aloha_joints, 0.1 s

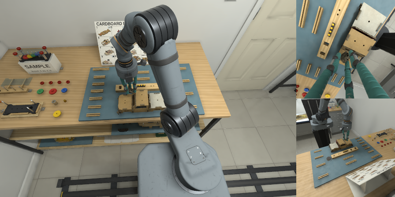R joints -17 -18 24 112 -14 52 -139, 485 234 144, -1 0 -100, -35 -93 1, 33. Torso joints 775. Base. Camera 10 164 775, 54 -3 -84, -6 -100 0
[-0.293, -0.308, 0.412, 1.953, -0.240, 0.913, -2.419, 0.25, 0.775, 0.000, 0.000, 0.000]

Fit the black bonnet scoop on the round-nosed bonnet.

[-0.360, -0.291, 0.421, 1.987, -0.215, 0.857, -2.569, 0.23, 0.774, 0.000, 0.000, 0.000]
